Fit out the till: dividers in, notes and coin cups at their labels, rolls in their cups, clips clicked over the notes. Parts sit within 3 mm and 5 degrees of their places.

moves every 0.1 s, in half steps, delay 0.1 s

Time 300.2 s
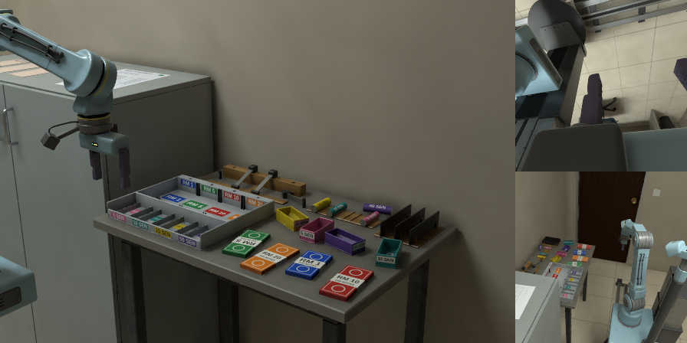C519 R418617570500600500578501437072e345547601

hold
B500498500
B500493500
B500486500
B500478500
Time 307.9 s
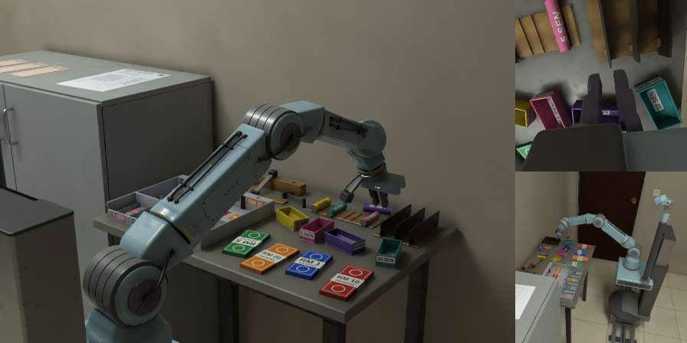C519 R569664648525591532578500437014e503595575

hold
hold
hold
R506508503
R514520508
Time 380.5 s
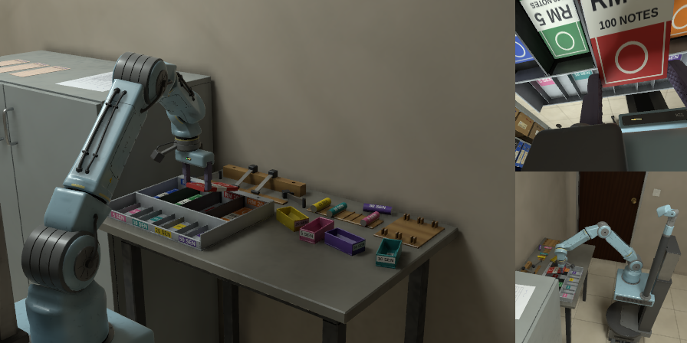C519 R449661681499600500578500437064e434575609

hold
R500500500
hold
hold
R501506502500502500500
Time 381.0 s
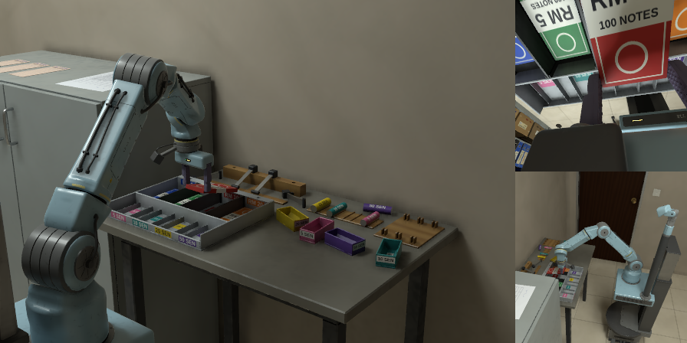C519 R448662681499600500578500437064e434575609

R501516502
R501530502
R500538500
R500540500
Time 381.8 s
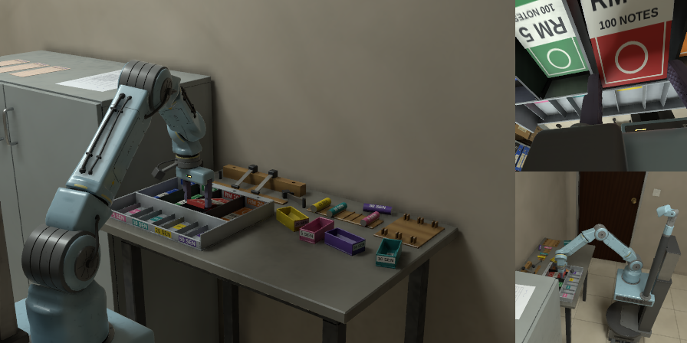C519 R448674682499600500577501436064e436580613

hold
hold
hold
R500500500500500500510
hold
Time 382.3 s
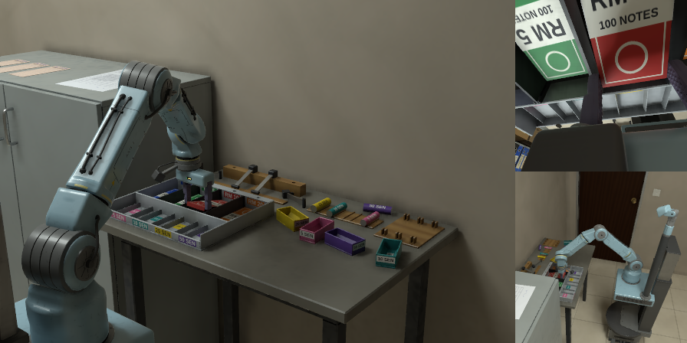C519 R448674682499600500577500436064e436580613

hold
hold
R500498500
R500486500
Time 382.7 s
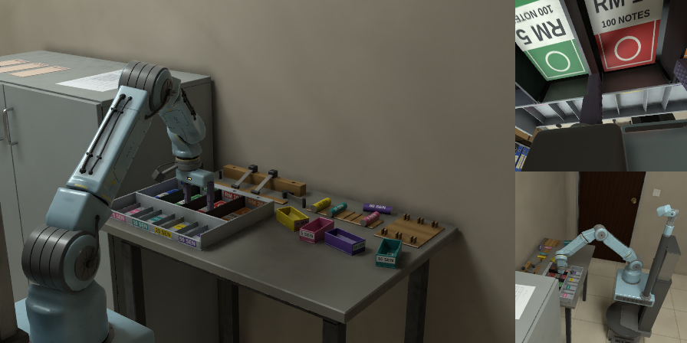C519 R448674682499600500577500436072e436580613

R500476500
R511472496
R531476490
R557480480500498500500
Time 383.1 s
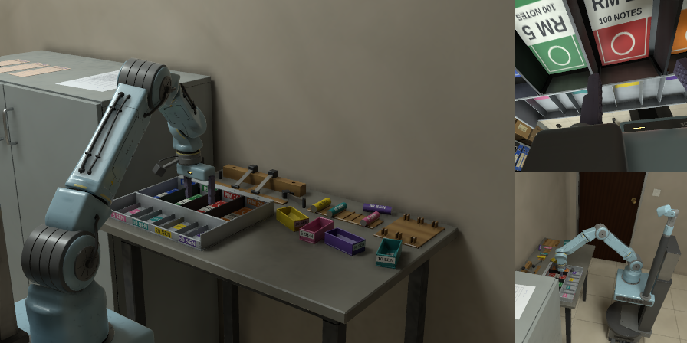C519 R453668680499600500577500437072e436578611

R579484473
R595490466500498500500
R599494464500498500500
R601498463500498500500
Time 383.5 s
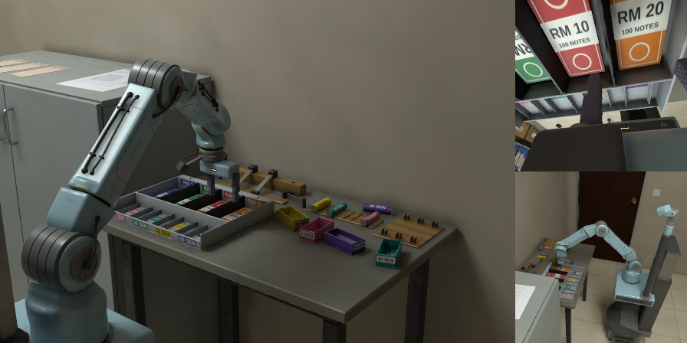C519 R471666674499600500578501438072e445578606

R599500464500498500500
R599500464500496500500
R602500465
R601502463500498500500
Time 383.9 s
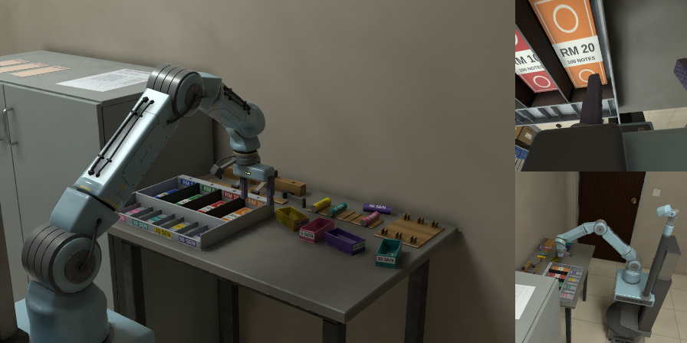C519 R492666666499600500580501440072e456581601

R599502464
R597504465499498498500
R591508466
R576510472500498500500
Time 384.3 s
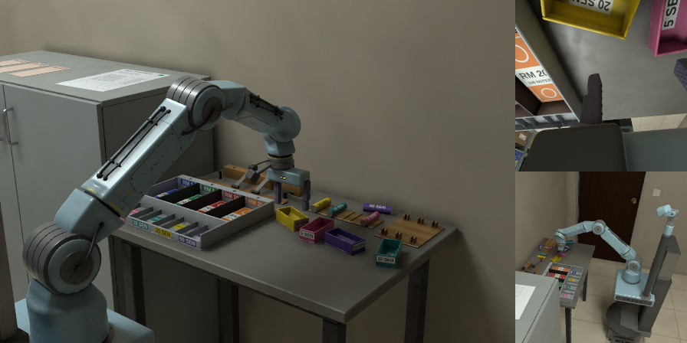C519 R516668657499600500581500441072e466588598

R561512478
R544514485
R530516488
R515512494
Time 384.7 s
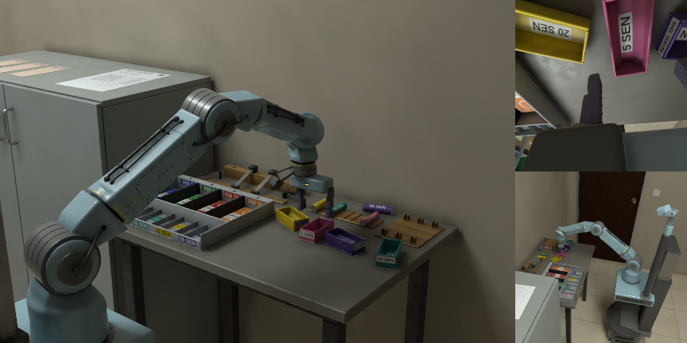C519 R524670654499600500581501441072e471594597

R506508499
hold
hold
hold
R500500500500498500484
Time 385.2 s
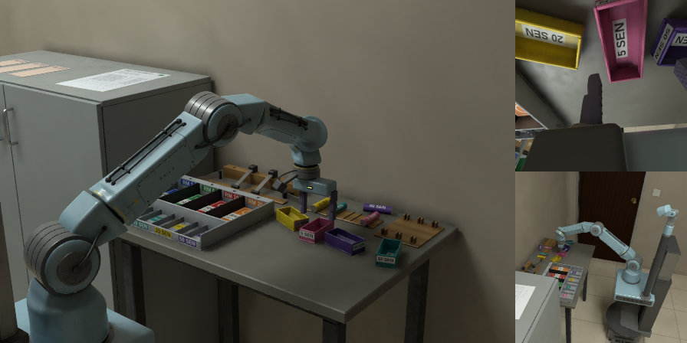C519 R525671654499600500581501441072e472594597

hold
hold
hold
hold
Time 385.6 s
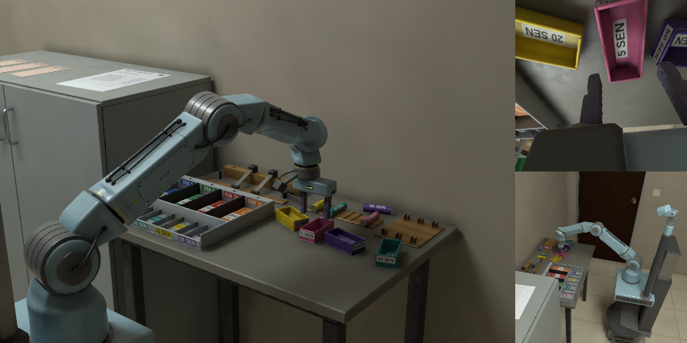C519 R525671654499600500582501442056e472594597

hold
R502504504
R507514508500502500500
R510526510
R509532509
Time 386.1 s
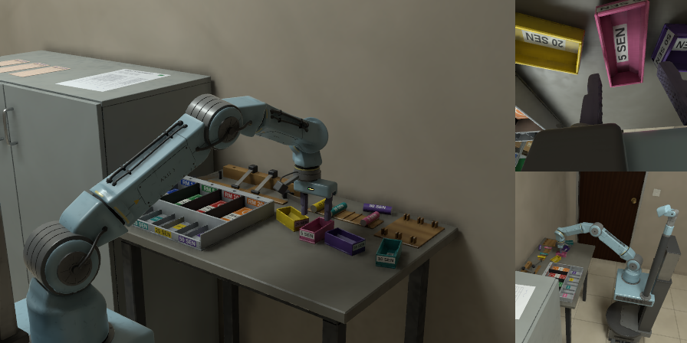C519 R526675656499600500581501441056e473598599

R506532503
R504528500
R504520498
R502512499
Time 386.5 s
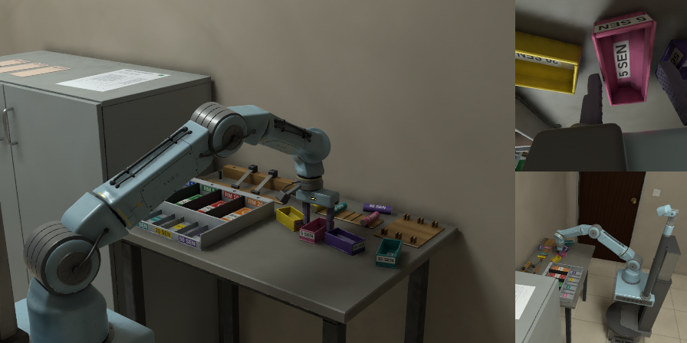C519 R527680656499600500581501441056e475601600

R502506499
hold
hold
hold
R500500500500500500487
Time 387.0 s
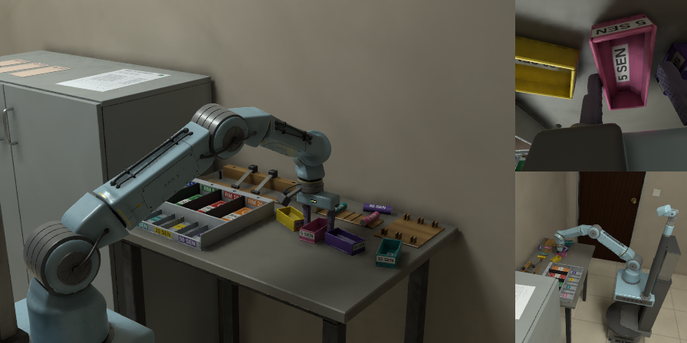C519 R527681656499600500581501441056e475601600

hold
hold
hold
R500492500500500500495
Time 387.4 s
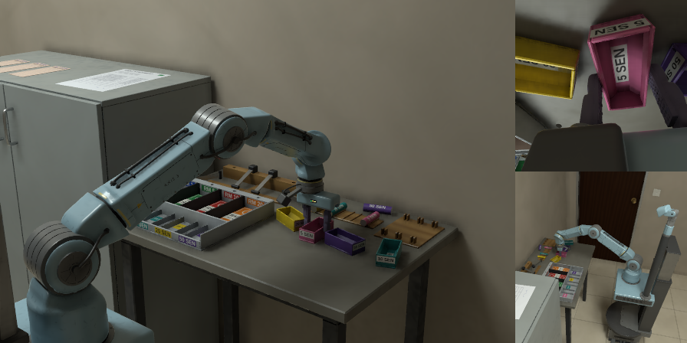C519 R527681656499600500581501441045e475601600

R500480500
R497460499
R494438501e492472489
R484428504
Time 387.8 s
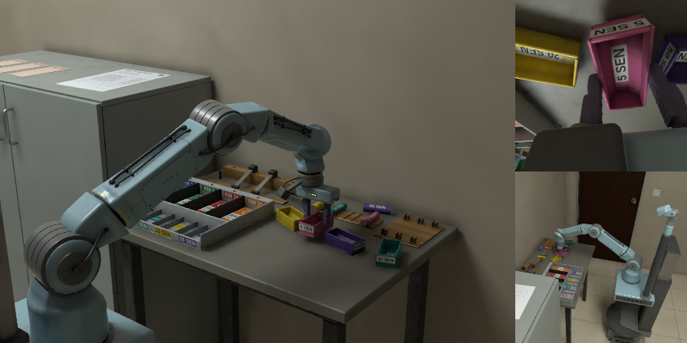C519 R526670656499600500581501441045e473598598

R471436509
R453454514500502500500
R435476519
R419492524
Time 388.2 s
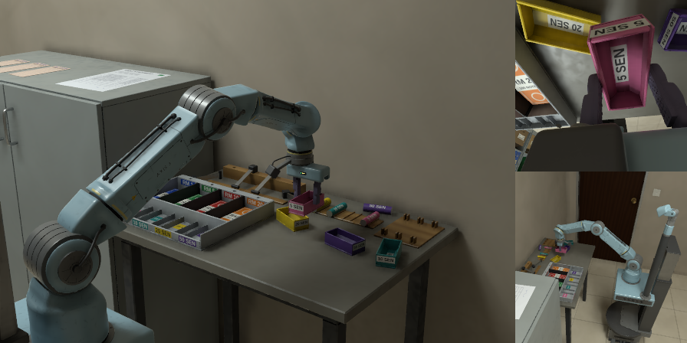C519 R515662659500600500580500441045e467589598

R408498528
R399498528
R396500530
R398500531500502500500
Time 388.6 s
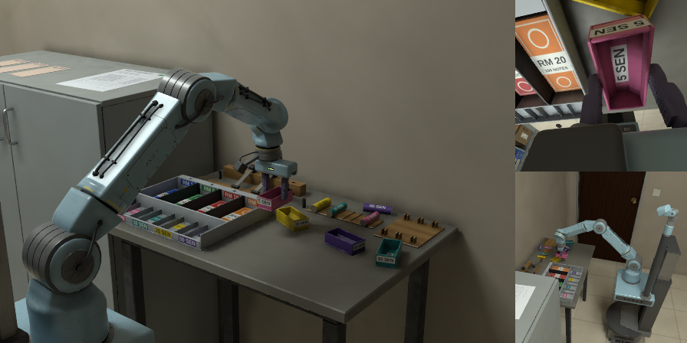C519 R496662665500600500580500440045e456580600

R398500531
R397500529
R397500529
R398500531
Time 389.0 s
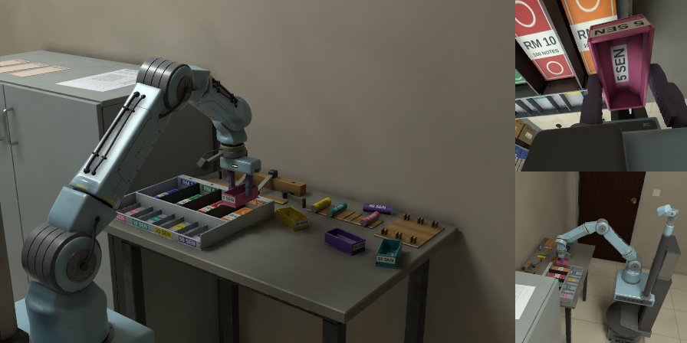C519 R473662671500600500580500440045e445575603

R398498531500502500500
R396500530
R397500529
R399500528e459500518
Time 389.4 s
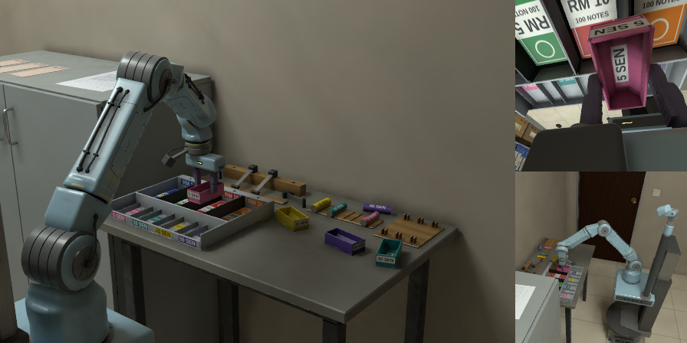C519 R448662679500600500579500439045e434573607

R398498531
R398500531501502502500
R396500530
R399500528
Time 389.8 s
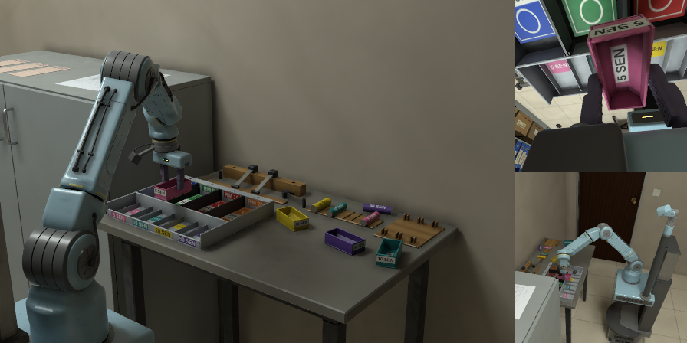C519 R428662684499600500579500438045e425574611

R402500529
R411502526500502500500
R429508521
R449514514
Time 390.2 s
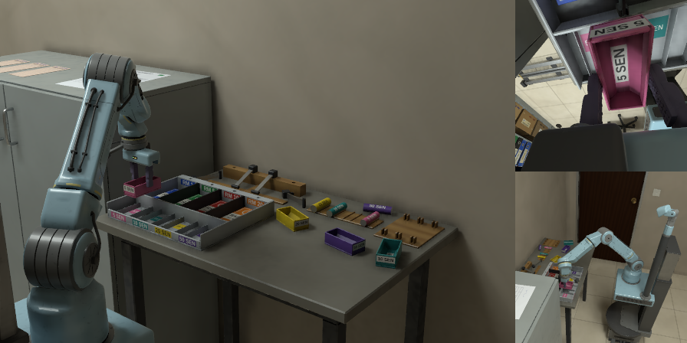C519 R408663690500600500578500437045e415577616

R469522510
R485522506
R495514503
R497506499
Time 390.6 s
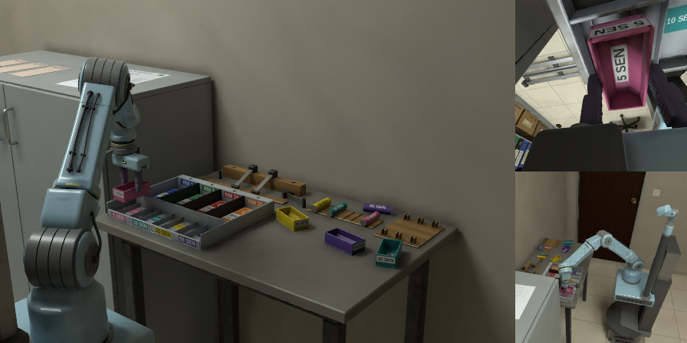C519 R405667691500600500578500437045e413579619

hold
R500500500
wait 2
R500506500
R500510500
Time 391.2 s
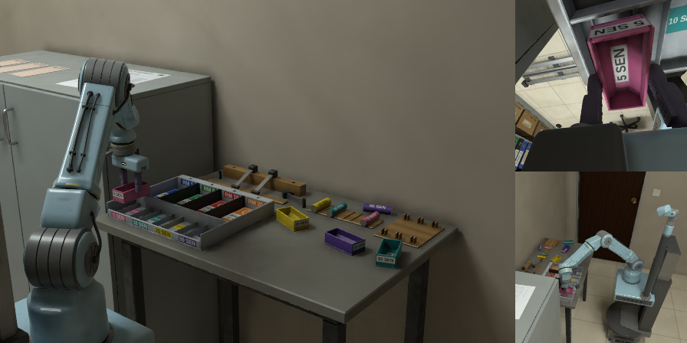C519 R405667691500600500578500438045e413579619

R500518500
R500522500
R500526500
R500528500
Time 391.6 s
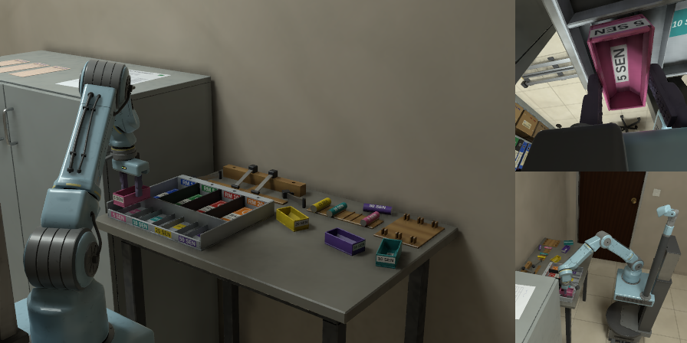C519 R405672691500600500578500437045e413581620

R501532502
R500532500
R500526500
R500518500
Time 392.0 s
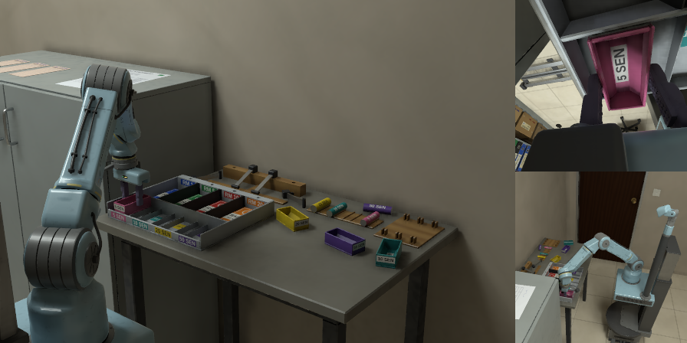C519 R405678691499600500578500437045e413584623

hold
hold
hold
R500500500498500501511
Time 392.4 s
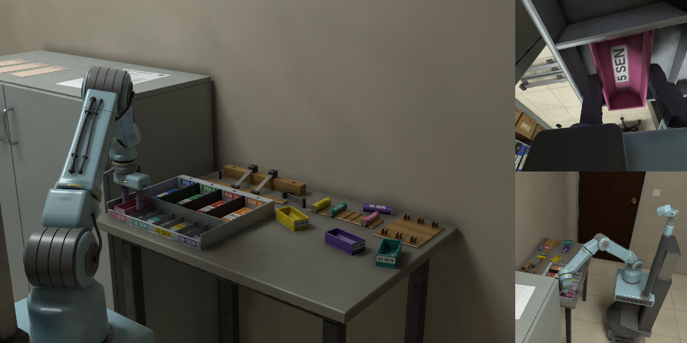C519 R405680691500600500578500437045e413584623

hold
hold
hold
R500492500
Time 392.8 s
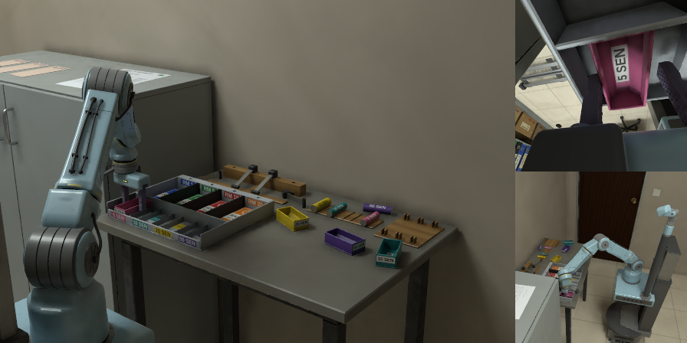C519 R405680691499600499578500437056e413585623

R498478501
R500466500502498499500
R506458499502496499500
R528458494500492500500
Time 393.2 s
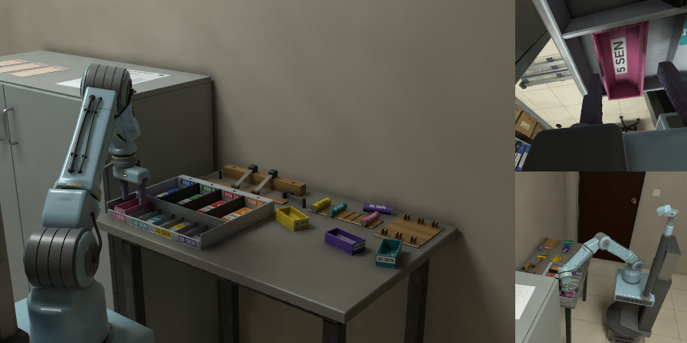C519 R406672691500600500579500439056e413581621

R555464488498484501500
R579474482500476500500
R593484479500472500500
R601490476500470500500
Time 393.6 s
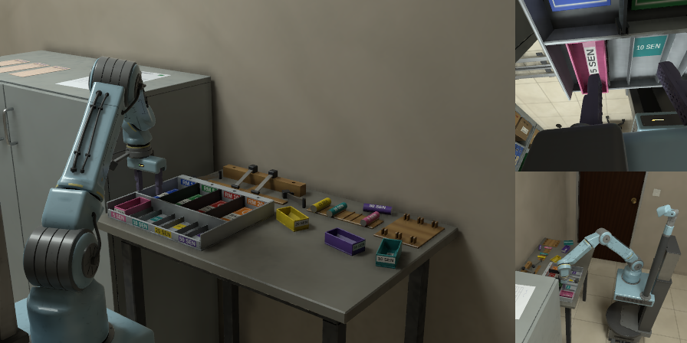C519 R421667688499600500588500452056e422578616

R603496476500468500500
R603498476500468500500e564500476
R603498476500468500500e564504476
R605500475500468500500e561506478
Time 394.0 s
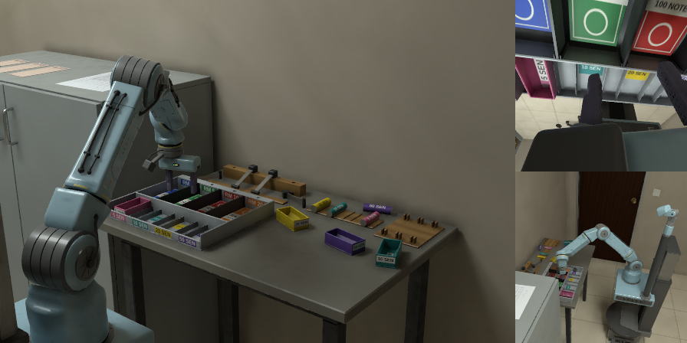C519 R443666682499600500597501475056e436577610

R603500476499468498500e556508478
R601500476500470500500
R603500476500470500500
R603500476500468500500
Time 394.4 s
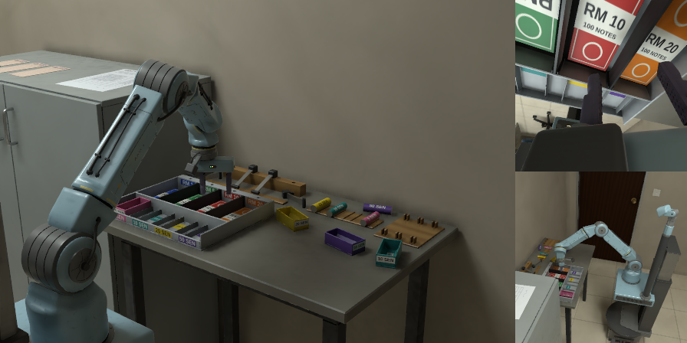C519 R465666677499600500600501498056e448580606

R601502476500468500500
R601502476500470500500
R603500476502468499500
R600504475502468499500
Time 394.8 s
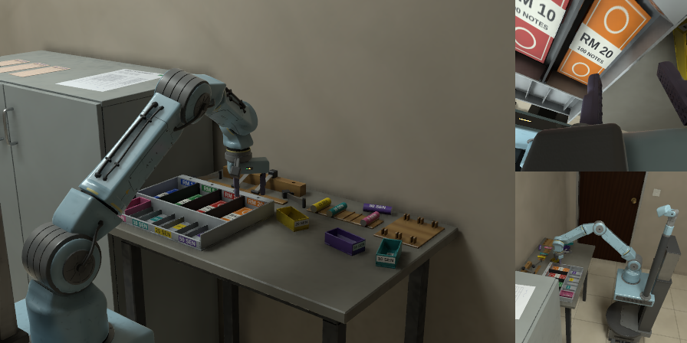C519 R488666672499600500598501522056e459585601

R598506476500470500500
R587508480500474500500
R573512483500478500500
R552514487499484498500
